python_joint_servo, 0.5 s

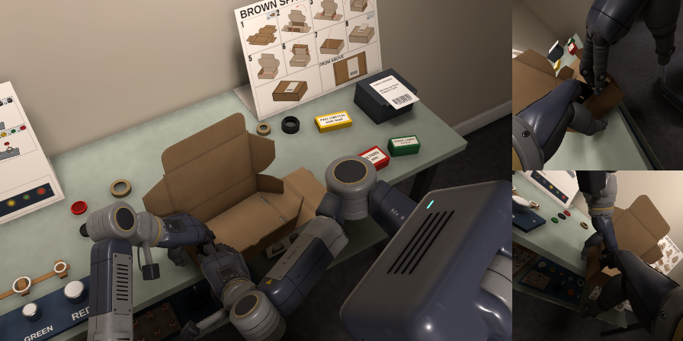R joints -12 80 -95 99 28 -109 109, 419 107 858, 30 -2 -95, 95 -8 30, 96, tips 15 -12 123, 21 108 123, 4 107 126, -13 107 121, -28 105 102. L joints 35 59 -58 75 87 -89 -63, 513 112 828, 3 -7 -100, 5 100 -7, 36, tips 15 -23 125, 21 -77 126, 4 -72 126, -12 -71 122, -27 -71 109. Torso joints 465. Base. Camera -47 258 1758, 57 -31 -76, -50 -87 -2
right.servo_j([-0.211, 1.397, -1.659, 1.722, 0.496, -1.897, 1.903])
right.gripper.move(0.096)
right.move_thumb(0.015, -0.012, 0.123)
right.move_index(0.021, 0.108, 0.123)
right.move_middle(0.004, 0.107, 0.126)
right.move_ring(-0.013, 0.107, 0.121)
right.move_little(-0.028, 0.105, 0.102)
left.servo_j([0.610, 1.033, -1.008, 1.313, 1.512, -1.557, -1.108])
left.gripper.move(0.036)
left.move_thumb(0.015, -0.023, 0.125)
left.move_index(0.021, -0.077, 0.126)
left.move_middle(0.004, -0.072, 0.126)
left.move_ring(-0.012, -0.071, 0.122)
left.move_little(-0.027, -0.071, 0.109)
torso.move(0.465)
base.move(0.000, 0.000, 0.000)

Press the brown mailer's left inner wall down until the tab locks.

right.servo_j([-0.201, 1.388, -1.653, 1.711, 0.516, -1.886, 1.895])
right.move_thumb(0.015, -0.013, 0.122)
right.move_index(0.019, 0.106, 0.123)
left.servo_j([0.605, 1.038, -1.001, 1.308, 1.518, -1.566, -1.059])
left.gripper.move(0.028)
left.move_thumb(0.015, -0.033, 0.125)
left.move_middle(0.005, -0.073, 0.125)
left.move_ring(-0.012, -0.068, 0.122)
left.move_little(-0.027, -0.062, 0.109)
